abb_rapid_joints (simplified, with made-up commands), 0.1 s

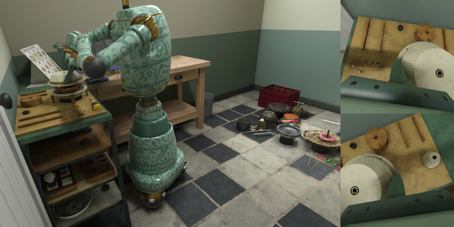R joints 78 39 -77 131 96 -129 -47, 447 -148 964, 45 -7 -89, -8 -100 4, 0. L joints 72 19 -76 123 87 -138 -44, 455 35 965, 57 -1 -82, -5 -100 -3, 0. Torso joints 311. Base. Camera 487 1223 1237, -42 -80 -42, -87 49 -5
T_ROB_R: MoveAbsJ [77.6,39.0,-76.7,130.6,96.3,-128.7,-46.6], v10, fine, tool0;
T_ROB_R: g_MoveTo 0.0;
T_ROB_L: MoveAbsJ [72.2,19.1,-76.2,122.8,87.2,-137.6,-44.4], v10, fine, tool0;
T_ROB_L: g_MoveTo 0.0;
Set_torso [310.7];
Set_base [0.0,0.0,0.0];

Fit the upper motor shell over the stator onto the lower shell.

T_ROB_R: MoveAbsJ [74.7,38.6,-76.0,130.7,92.4,-126.1,-48.9], v150, fine, tool0;
T_ROB_L: MoveAbsJ [69.5,18.6,-76.3,122.6,82.2,-134.4,-47.0], v150, fine, tool0;
T_ROB_L: g_MoveTo 0.3;
